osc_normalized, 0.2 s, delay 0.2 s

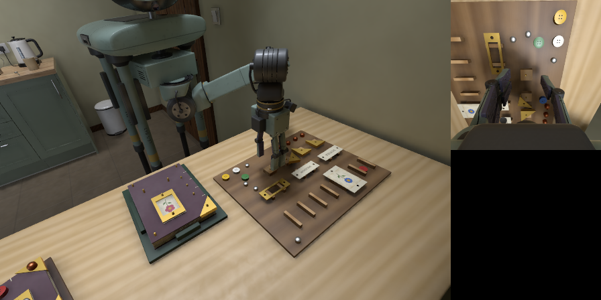R 671 10 931, 0 -1 -100, -100 10 0, 57. Base. Camera 1003 -375 1324, -66 48 -58, 64 76 -10

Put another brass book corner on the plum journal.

[0.013, 0.260, -0.029, 0.002, -0.001, 0.009, 0.04, 0.000, 0.000, 0.000]
